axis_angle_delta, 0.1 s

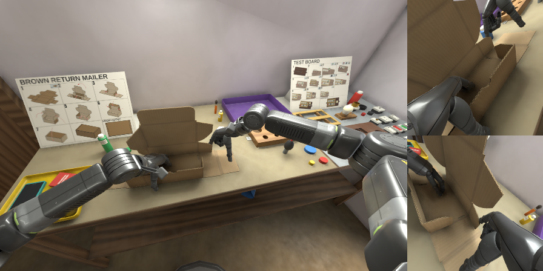R 505 -190 51, -22 16 -96, 87 48 -12, 72, tips 15 -12 123, 15 106 123, 6 43 75, -10 40 66, -21 39 60. L 462 50 18, -4 -7 -100, -88 48 0, 96, tips 16 8 122, 21 -104 125, 4 -107 125, -13 -107 122, -28 -105 102. Base. Camera 109 -21 541, 71 -18 -68, -23 -97 2

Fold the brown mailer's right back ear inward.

right position: -0.3 -0.3 -0.7; rotation: -0.19 -0.21 0.96 10.4; gripper: 7.1; thumb: 0.0 0.0 0.0; index: 0.1 -0.1 0.1; middle: 0.0 0.0 0.0; ring: 0.0 0.0 0.0; little: 0.0 0.0 0.0
left position: -0.2 0.3 -1.7; rotation: 0.31 0.95 -0.02 4.2; thumb: 0.0 -0.1 0.0; index: 0.0 -0.2 -0.1; middle: -0.1 -0.9 0.0; ring: 0.0 0.0 0.0; little: 0.0 0.0 0.0
base: 0.0 0.0 0.0
